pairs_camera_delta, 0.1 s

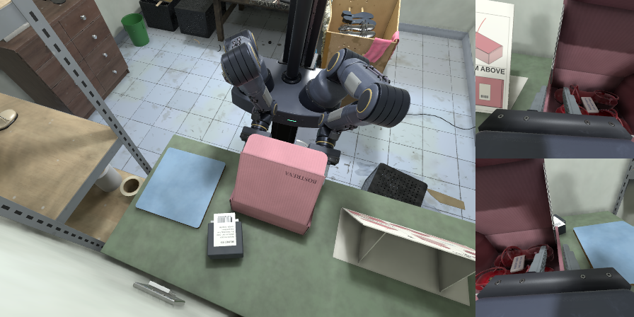R 38 7 923, -34 93 -18, -92 -28 26, 32. L 277 76 868, -29 94 -19, -95 -26 16, 32. Base. Camera 933, -5 -52 -85

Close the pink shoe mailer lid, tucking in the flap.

R: position x=-1 y=-11 z=+7 rotation rx=+3.9 ry=+1.1 rz=-0.9 grip=-32 | L: position x=+0 y=-7 z=+6 rotation rx=+3.9 ry=+0.9 rz=-1.4 | base forward=+0 left=+0 turn_left=+0.0
